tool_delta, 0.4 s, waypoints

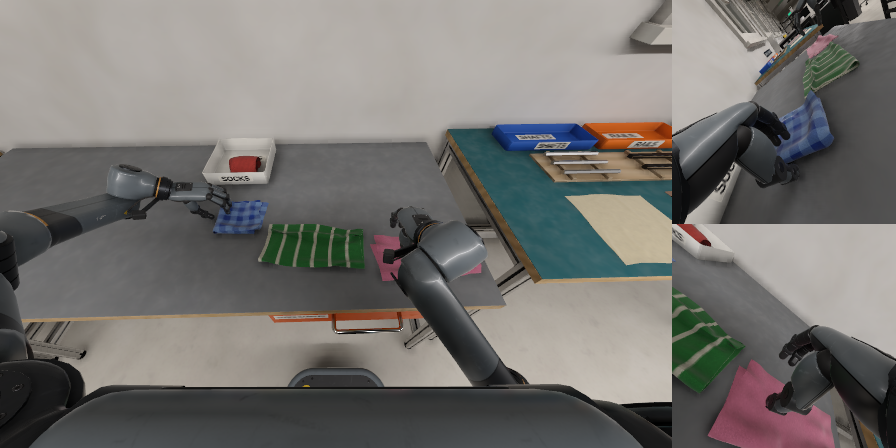R 159 460 317, 1 98 19, -1 -19 98, 58, tips 17 10 124, 27 85 125, 6 84 125, -16 84 121. L -372 536 466, 26 96 10, -92 28 -27, 40, tips 17 -18 124, 26 -75 125, 6 -75 124, -15 -75 121. Base. Head 0 52. Camera 1362, 0 79 62, 100 0 0

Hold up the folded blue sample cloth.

R500500500500500500499t500500500i500500500m500499500r500500500 L501498505482501500501t499501500i500499500r500500500 B500500500 E500500
